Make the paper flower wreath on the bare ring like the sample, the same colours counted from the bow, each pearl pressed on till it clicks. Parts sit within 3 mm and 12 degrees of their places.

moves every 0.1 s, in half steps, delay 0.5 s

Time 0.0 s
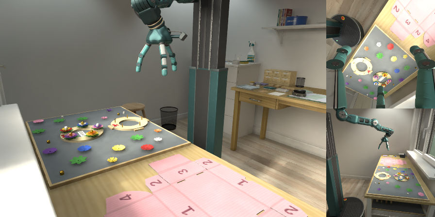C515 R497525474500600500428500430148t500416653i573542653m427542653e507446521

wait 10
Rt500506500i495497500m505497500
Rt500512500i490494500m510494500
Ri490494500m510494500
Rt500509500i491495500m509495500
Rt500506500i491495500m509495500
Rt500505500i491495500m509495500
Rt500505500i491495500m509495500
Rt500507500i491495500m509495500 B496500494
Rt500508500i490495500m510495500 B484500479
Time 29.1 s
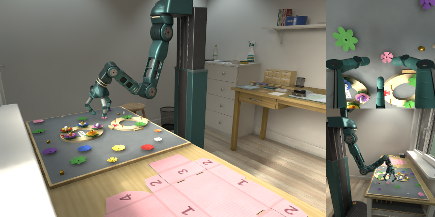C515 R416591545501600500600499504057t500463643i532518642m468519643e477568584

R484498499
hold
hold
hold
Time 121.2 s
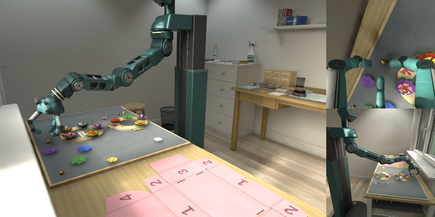C515 R382590471478597486582526551045t500469636i526515636m474515637e450542541

hold
hold
R500500500498502499500
hold
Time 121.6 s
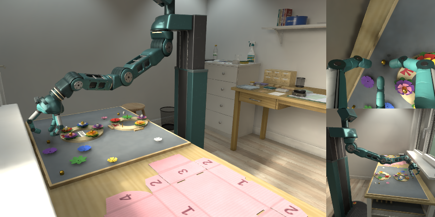C515 R382590472478597486581526552045t500469636i526515636m474515637e449541541

hold
hold
hold
R500498500502500501500
hold
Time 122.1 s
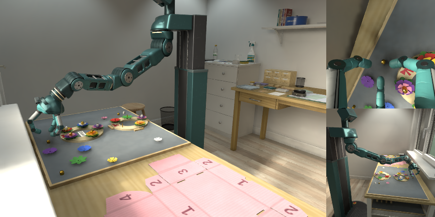C515 R382590471478597486582526551045t500469636i526515636m474515637e450542541

hold
hold
R500502500
hold
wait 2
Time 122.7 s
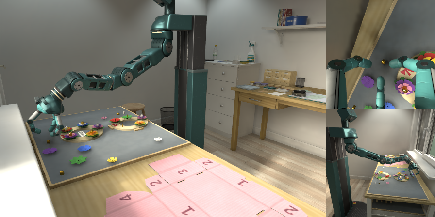C515 R382590471478597486582526551045t500469636i526515636m474515637e450541541

R500516500t500506500i495497500m505497500
R500532500t500512500i490494500m510494500
R500538500t500502500i498499500m502499499
R500532500t500500499i499499499m502499499
R500524500t500501500i497498500m503498500
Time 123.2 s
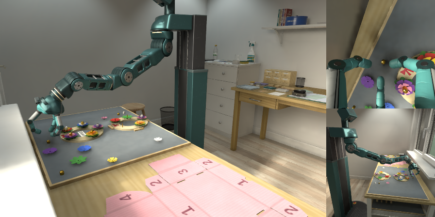C515 R382590471478597487582525551045t500469636i526515636m474515637e450541541

R500516500t500503500
R500508500497500501500t500504500
Rt500504500i497498500m503498500
Rt500501500i498499499m502499499
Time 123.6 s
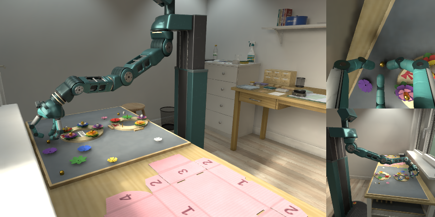C515 R382595471478597487582525551029t500477636i520512637m480512637e449541540

Ri499499500m501499500
Rt500500499i499499499m502499499
Ri498499499
Rt500505500i498499500m502499500
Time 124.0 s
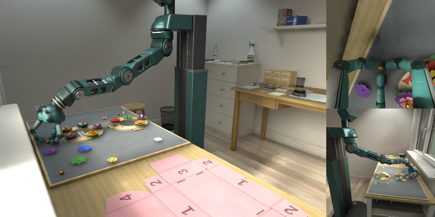C515 R382599471478597486582526551025t500478636i518510637m482510637e449541540

Ri496498501m504498501
Rt500504501
Rt500504500i496498500m504498500
Rt500504501i495497500m505497500
Rt500504500m505497499
Rt500504500i496497500m505497500
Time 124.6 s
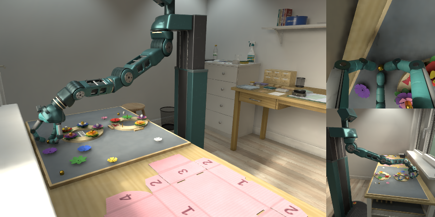C515 R382599471478596486582526551019t500480636i515509636m485509636e450541541

Rt500501499i498499498m502499498
hold
R500502500
R500496500
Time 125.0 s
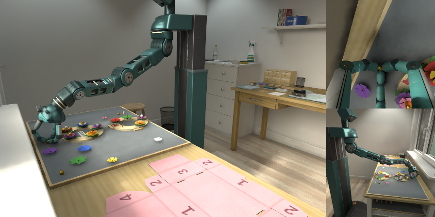C515 R382599471478596486582526551009t500486636i511506637m489506637e450541541

R506486502501502498500
R513476504501504498500
R536464511501510496500
R559456518500516492500
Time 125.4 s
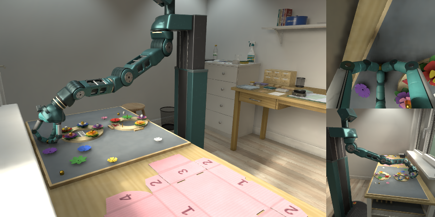C515 R382599471478596486582526551007t500487637i510506637m490506638e450541541

R580458525501522490500
R591468531502526488500
R599482533502528486500
R599494533504528487500
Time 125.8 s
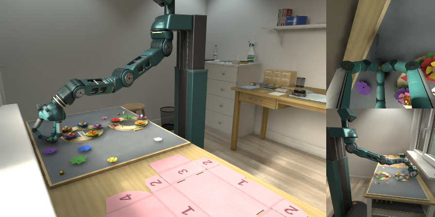C515 R384596472478597486583526550007t500487637i510506637m490506637e451543541

R601500534504530487500
R601502532504530487500
R601502532506530487500
R601508534507530485500
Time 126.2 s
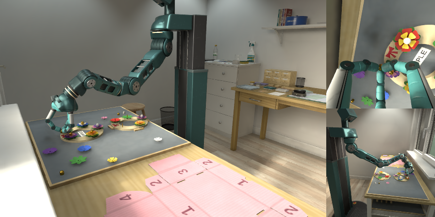C515 R399589477483598489590520538007t500487637i510506637m490506637e459554543

R597518532506528487500
R590530528507526490500
R571532522507522492500
R550530516504516493500
